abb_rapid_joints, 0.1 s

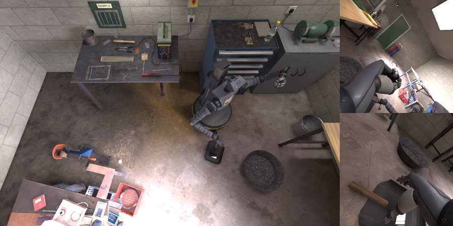R joints -15 34 -16 104 34 -42 -11, 384 -238 164, 0 0 -100, 87 49 0, 96, tips 15 -12 123, 21 106 124, 4 106 125, -12 107 121, -28 103 103. L joints 44 69 20 102 141 -78 70, 331 315 942, -29 -96 0, -96 29 0, 0, tips 14 -41 124, 21 -51 126, 4 -50 125, -13 -51 122, -28 -53 110. Torso joints 209. Base. Camera 421 -1047 2280, -33 25 -91, 62 79 -1
T_ROB_R: MoveAbsJ [-15.0,33.7,-16.1,103.8,33.9,-42.2,-11.3], vmax, fine, tool0;
T_ROB_R: g_MoveTo 96.0;
T_ROB_R: Set_thumb [15.0,-12.5,122.9];
T_ROB_R: Set_index [20.9,105.9,124.1];
T_ROB_R: Set_middle [3.9,106.3,125.5];
T_ROB_R: Set_ring [-12.4,106.9,121.5];
T_ROB_R: Set_little [-27.6,103.2,102.9];
T_ROB_L: MoveAbsJ [44.2,69.3,20.2,102.1,141.4,-78.0,70.1], vmax, fine, tool0;
T_ROB_L: g_MoveTo 0.0;
T_ROB_L: Set_thumb [14.4,-41.2,124.0];
T_ROB_L: Set_index [21.3,-50.9,125.6];
T_ROB_L: Set_middle [4.1,-50.1,125.2];
T_ROB_L: Set_ring [-12.6,-50.8,121.8];
T_ROB_L: Set_little [-28.1,-52.8,109.6];
Set_torso [209.5];
Set_base [0.0,0.0,0.0];

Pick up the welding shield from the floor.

T_ROB_R: MoveAbsJ [-15.2,34.0,-15.7,105.1,33.8,-43.2,-10.7], vmax, fine, tool0;
T_ROB_R: Set_thumb [14.9,-11.9,123.5];
T_ROB_R: Set_index [20.8,105.3,124.3];
T_ROB_R: Set_middle [3.7,105.9,125.8];
T_ROB_R: Set_ring [-12.1,107.3,121.7];
T_ROB_R: Set_little [-27.8,104.9,102.4];
T_ROB_L: MoveAbsJ [46.3,70.4,17.9,101.3,142.2,-77.6,69.8], vmax, fine, tool0;
T_ROB_L: g_MoveTo 0.2;
T_ROB_L: Set_thumb [14.7,-44.3,123.1];
T_ROB_L: Set_index [20.5,-47.4,124.4];
T_ROB_L: Set_middle [4.2,-49.6,124.9];
T_ROB_L: Set_ring [-12.6,-51.3,121.7];
T_ROB_L: Set_little [-28.0,-53.5,109.6];
Set_torso [185.8];
